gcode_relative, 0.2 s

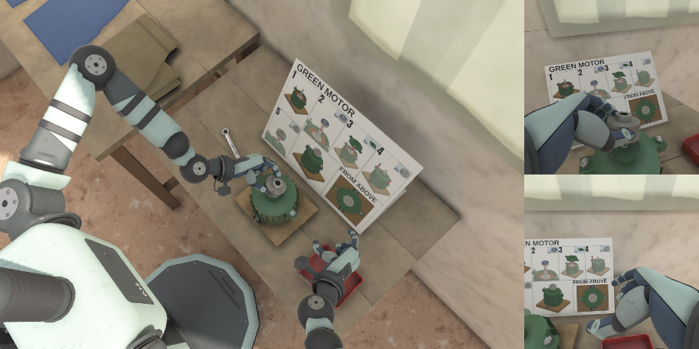R 497 -204 233, 31 68 -67, 91 -42 0, 48, tips 12 -2 103, 12 81 104, 6 36 62, -8 34 55. L 493 5 189, 18 -67 -72, -98 -14 -11, 28, tips 23 -16 104, 20 -57 105, 2 -55 105, -8 -36 46. Base. Camera 317 -271 1136, 17 30 -94, 75 -66 -8

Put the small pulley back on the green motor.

T1 G91 G1 X-0.4 Y0.1 Z0.2 A0.0 B0.0 C0.0 S47.9
T2 G91 G1 X-0.3 Y-0.3 Z-1.4 A0.0 B0.0 C0.0 S13.0
T2 M100 (middle) -0.2 0.9 -0.3
